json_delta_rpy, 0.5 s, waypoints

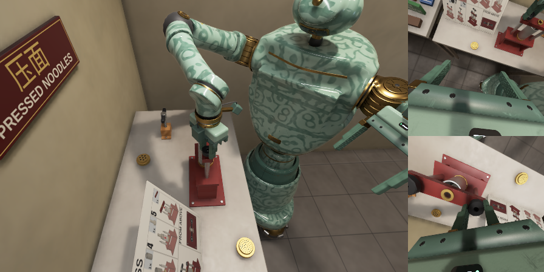R 498 -83 260, 0 0 -100, 17 99 0, 33. L 388 249 378, 44 -30 -85, -62 -78 -5, 110. Base. Camera 806 177 734, -52 -47 -71, -67 74 0

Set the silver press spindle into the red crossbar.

{"right": {"position": {"x": -0.1, "y": -0.9, "z": 6.3}, "rotation": {"roll": 0.0, "pitch": 0.0, "yaw": -0.9}, "grip": 0.41}, "left": {"position": {"x": -0.3, "y": -0.4, "z": 0.2}}, "base": {"forward": -0.1, "left": -0.1, "turn_left": 0.0}}
